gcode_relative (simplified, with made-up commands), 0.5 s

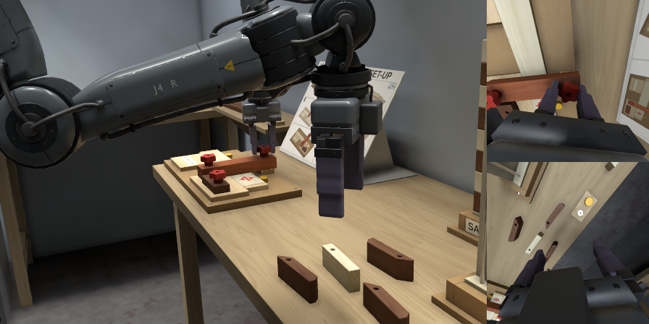R 451 -49 999, 0 0 -100, 0 -100 0, 94. L 89 568 882, 0 0 -100, 89 46 0, 36. Base. Camera 610 -675 1222, -41 87 -27, 91 41 -6

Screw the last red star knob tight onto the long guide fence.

T2 G91 G1 X-0.2 Y1.0 Z-0.2 A0.0 B0.1 C-58.8 S0.5
